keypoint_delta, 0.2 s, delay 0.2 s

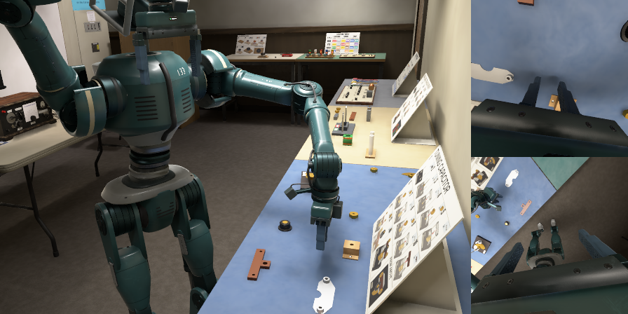R -134 121 847, 0 100 0, -76 0 -65, 110. L 198 576 940, -2 100 0, 33 1 94, 35. Base. Camera 631, -1 34 94, 100 4 0

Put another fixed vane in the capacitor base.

R500500500500500500500500500 L488514420501500498503499498 B500500500
